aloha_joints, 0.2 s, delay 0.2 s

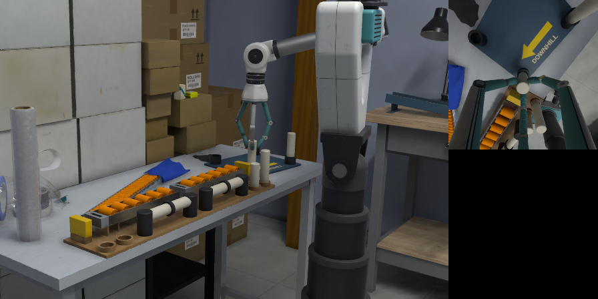R joints 95 91 -109 103 -94 74 27, 383 -488 853, 1 0 -100, -97 25 -1, 23, tips 0 -19 199, 15 8 199, -15 9 199. Torso joints 367. Base. Camera -218 1335 1307, 35 -91 -24, -93 -36 2
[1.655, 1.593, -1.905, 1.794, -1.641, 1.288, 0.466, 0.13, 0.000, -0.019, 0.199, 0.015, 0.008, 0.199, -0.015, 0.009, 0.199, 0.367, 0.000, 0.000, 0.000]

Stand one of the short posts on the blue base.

[1.613, 1.572, -1.930, 1.773, -1.650, 1.220, 0.470, 0.04, 0.000, -0.010, 0.196, 0.006, 0.002, 0.196, -0.005, 0.001, 0.195, 0.367, 0.000, 0.000, 0.000]
